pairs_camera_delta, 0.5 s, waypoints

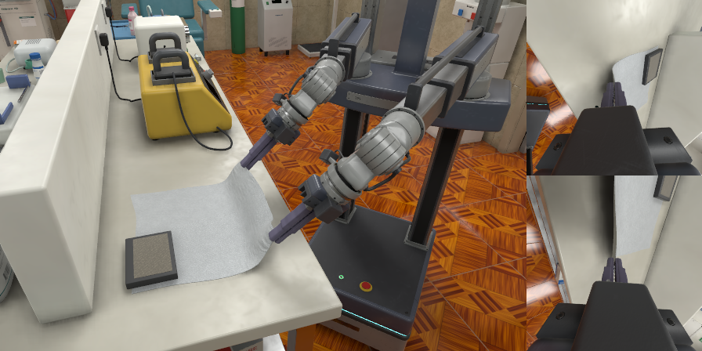R -37 -29 913, -66 69 30, -71 -45 -54, 2. L 27 110 713, -66 62 43, -74 -42 -53, 2. Camera 552, 1 -83 -55

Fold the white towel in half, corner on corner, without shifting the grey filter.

R: position x=-60 y=-36 z=-36 rotation rx=-6.2 ry=-10.0 rz=+10.5 grip=-2 | L: position x=-50 y=-36 z=-36 rotation rx=-10.6 ry=-13.9 rz=+7.7 grip=-2
